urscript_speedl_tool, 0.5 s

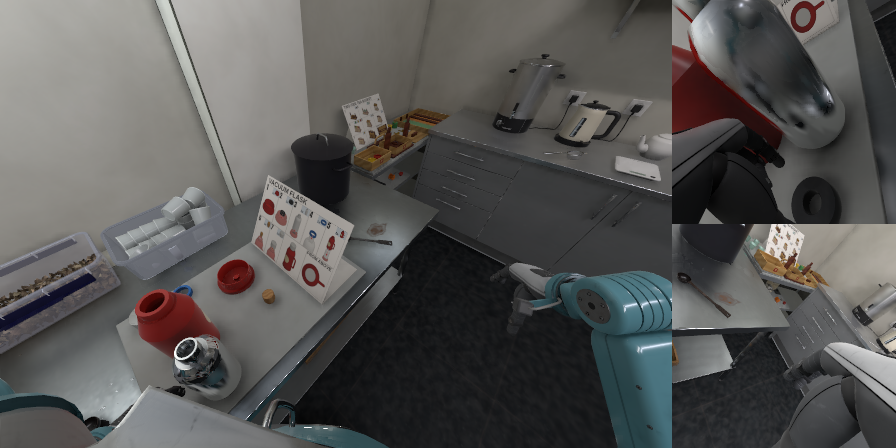R 358 452 242, 0 100 0, 25 0 97, 96, tips 15 -12 123, 21 106 124, 4 106 125. L -377 673 79, 0 100 0, -8 0 -100, 51, tips 15 -2 125, 15 -92 126, 6 -44 74. Base. Head 14 43. Camera 739, 0 68 73, 100 0 0

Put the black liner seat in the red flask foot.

speedl(in_tool([0.000, 0.000, 0.000, 0.00, 0.00, 0.00]), a=5) # right
rq_move(0) # right
set_thumb([0.000, 0.000, 0.000]) # right
set_index([0.000, 0.000, 0.000]) # right
set_middle([0.000, 0.000, 0.000]) # right
speedl(in_tool([0.003, 0.001, 0.057, 0.00, 0.00, 0.00]), a=5) # left
rq_move(117) # left
set_thumb([0.000, 0.000, 0.000]) # left
set_index([0.000, 0.000, 0.000]) # left
set_middle([0.000, 0.000, 0.000]) # left
set_base([0.000, 0.000, 0.000])
set_head([0.00, 0.00])
